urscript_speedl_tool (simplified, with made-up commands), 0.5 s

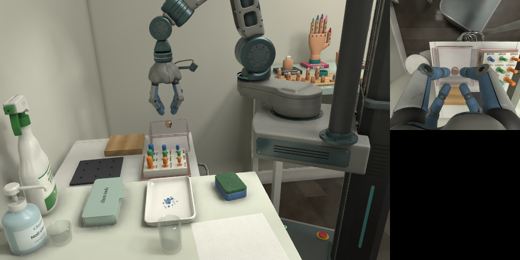R -109 346 1000, 0 100 0, -64 0 -77, 36, tips 0 -28 157, 28 0 158, 0 28 158, -28 0 157. Base. Camera 485, -2 40 92, 100 4 0

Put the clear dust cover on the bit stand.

speedl(in_tool([0.000, 0.000, 0.046, 0.00, 0.00, 0.00]), a=5)
rq_move(197)
set_thumb([0.000, 0.000, 0.000])
set_index([0.000, 0.000, 0.000])
set_middle([0.000, 0.000, 0.000])
set_ring([0.000, 0.000, 0.000])
set_base([0.000, 0.000, 0.000])
